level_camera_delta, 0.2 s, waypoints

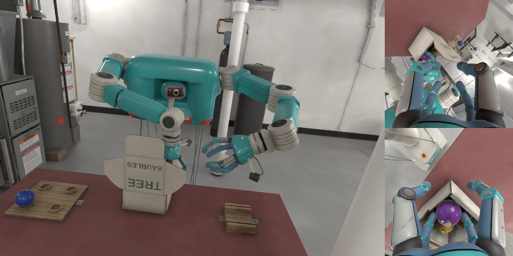R -47 482 764, -2 100 1, -9 1 -100, 81, tips 0 -51 124, 51 0 123, 0 44 123, -45 0 124. L 82 332 619, -87 49 10, -12 0 -99, 46, tips 0 29 123, 29 0 123, 0 -30 123, -30 0 123. Base. Camera 564, 3 36 93, 100 -9 0

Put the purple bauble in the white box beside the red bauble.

R497504498500500500496i500500500m500496500r504500500 L500500500500500500501t500500500i500500500m500499500r500500500 B500500500
